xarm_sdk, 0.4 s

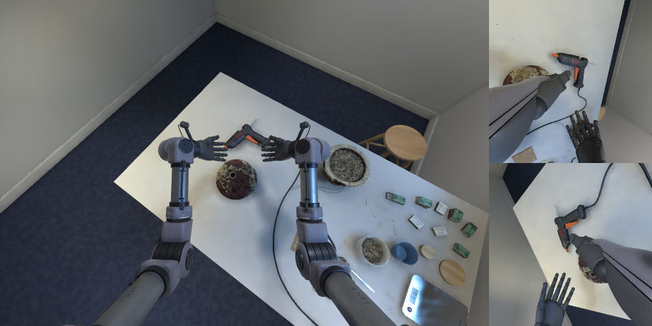R 575 -55 1028, 19 98 -5, 30 -10 -95, 29, tips 55 104 75, 30 143 97, 5 153 102, -20 145 98, -44 120 88. L 576 55 1027, 19 -98 -5, -30 -10 95, 29, tips 55 -104 74, 30 -143 97, 5 -153 102, -20 -144 98, -44 -120 88. Base. Head 0 68. Camera 218 0 1698, 38 0 -93, 0 -100 0
right.set_servo_cartesian([574.7, -55.1, 1027.8, -92.8, -18.5, -10.1])
right.set_gripper_position(259)
right.move_thumb(55.5, 103.9, 74.6)
right.move_index(30.3, 143.0, 96.7)
right.move_middle(5.0, 153.5, 101.7)
right.move_ring(-20.1, 144.6, 97.9)
right.move_little(-43.9, 120.4, 87.8)
left.set_servo_cartesian([576.3, 54.7, 1027.4, 92.8, -18.4, 9.9])
left.set_gripper_position(256)
left.move_thumb(55.0, -104.1, 74.1)
left.move_index(30.3, -143.0, 97.1)
left.move_middle(5.0, -153.1, 102.4)
left.move_ring(-20.0, -143.9, 98.0)
left.move_little(-43.9, -120.3, 87.8)
base.move(0.0, 0.0, 0.0)
head.move(-0.1, 68.0)

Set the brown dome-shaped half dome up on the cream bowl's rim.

right.set_servo_cartesian([571.7, -55.0, 1026.1, -92.8, -18.3, -10.1])
right.set_gripper_position(255)
right.move_thumb(55.6, 104.5, 74.8)
right.move_index(30.5, 143.0, 96.6)
right.move_middle(5.0, 152.6, 102.0)
right.move_ring(-20.0, 143.9, 98.0)
right.move_little(-44.3, 121.8, 85.6)
left.set_servo_cartesian([573.3, 54.7, 1025.7, 92.7, -18.2, 10.1])
left.set_gripper_position(257)
left.move_thumb(55.1, -104.1, 74.0)
left.move_index(30.4, -143.1, 97.0)
left.move_middle(5.0, -152.9, 102.4)
left.move_ring(-20.1, -144.5, 97.3)
left.move_little(-44.5, -121.9, 85.8)
base.move(-43.5, -17.6, 6.0)
